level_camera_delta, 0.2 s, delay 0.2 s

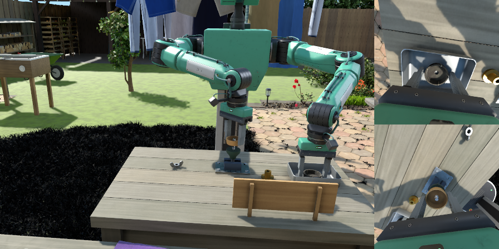R 168 390 1025, 0 100 0, -60 0 80, 53. L 427 488 957, 0 100 1, -99 0 13, 67. Camera 508, 0 31 95, 100 -1 0

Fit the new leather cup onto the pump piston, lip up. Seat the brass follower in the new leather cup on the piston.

R500510500500500500495 L500500500
